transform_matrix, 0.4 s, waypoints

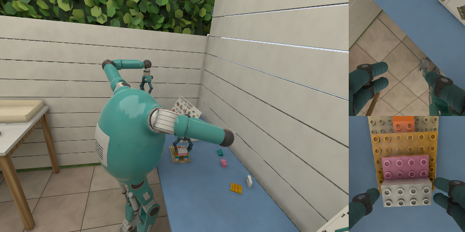R 297 -98 91, 2 0 -100, 88 -48 2, 72, tips 0 -46 145, 12 44 146, -12 44 146. L 341 469 331, 0 0 -100, 30 -95 0, 50, tips 0 34 145, 12 -33 146, -12 -33 146. Base. Camera -455 -823 827, 60 68 -42, 77 -63 9
right matrix: 0.477 0.879 0.023 0.297 0.879 -0.477 0.003 -0.098 0.013 0.019 -1.000 0.091; gripper: 0.072; thumb: 0.000 -0.046 0.145; index: 0.012 0.044 0.146; middle: -0.012 0.044 0.146
left matrix: 0.955 0.297 -0.004 0.341 0.297 -0.955 -0.001 0.469 -0.005 0.000 -1.000 0.331; gripper: 0.050; thumb: 0.000 0.034 0.145; index: 0.012 -0.033 0.146; middle: -0.012 -0.033 0.146
base: 0.000 0.000 0.000

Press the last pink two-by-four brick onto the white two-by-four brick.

right matrix: 0.477 0.879 0.023 0.298 0.879 -0.477 0.003 -0.099 0.013 0.019 -1.000 0.108; gripper: 0.077; thumb: 0.000 -0.047 0.146; index: 0.012 0.047 0.146; middle: -0.012 0.047 0.147
left matrix: 0.955 0.297 -0.006 0.341 0.297 -0.955 -0.002 0.469 -0.006 0.000 -1.000 0.331
